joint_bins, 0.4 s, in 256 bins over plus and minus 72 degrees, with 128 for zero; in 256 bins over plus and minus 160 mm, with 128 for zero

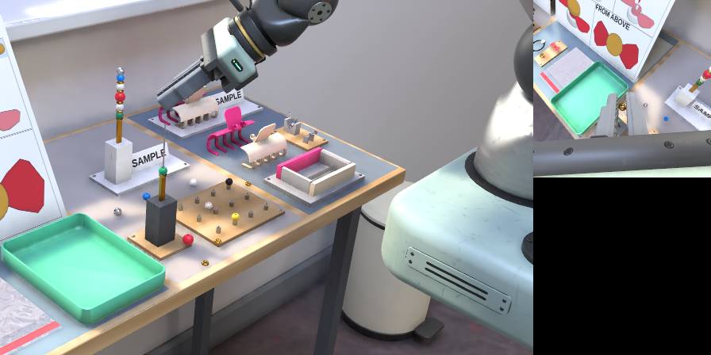R joints -50 21 -27 141 -42 -36 -152, 442 257 218, 51 54 -67, 73 -68 0, 9. Torso joints 546. Camera -262 952 647, 53 -70 -48, -75 -65 11

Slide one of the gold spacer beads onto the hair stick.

125 127 129 129 130 128 126 17 128
